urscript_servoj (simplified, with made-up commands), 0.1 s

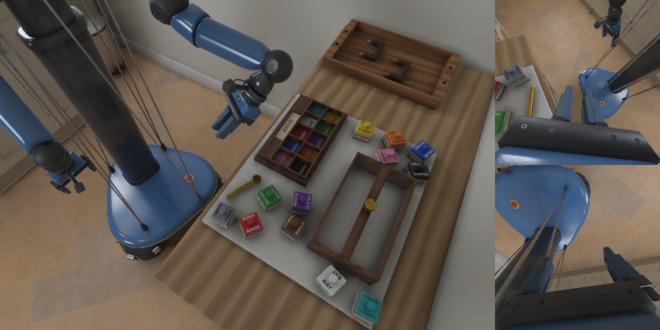R joints 0 -29 72 0 -58 171, 64 -214 701, -27 1 -96, 14 -99 -5, 94. L joints 13 5 82 40 -111 60, 401 153 940, -25 -67 -70, -92 38 -4, 21. Torso joints 845. Base. Camera 811 -134 1568, -38 36 -85, 70 72 -1
right: servoj([0.0068, -0.5100, 1.2555, 0.0075, -1.0177, 2.9788])
right: rq_move(0)
left: servoj([0.2260, 0.0901, 1.4274, 0.6914, -1.9288, 1.0448])
left: rq_move(197)
set_torso([0.845])
set_base([0.000, 0.000, 0.0000])

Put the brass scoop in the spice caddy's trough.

right: servoj([-0.0125, -0.4945, 1.2187, 0.0030, -1.0195, 3.0072])
left: servoj([0.2219, 0.0961, 1.4130, 0.7064, -1.9301, 1.1007])
set_base([0.000, 0.000, -0.0001])
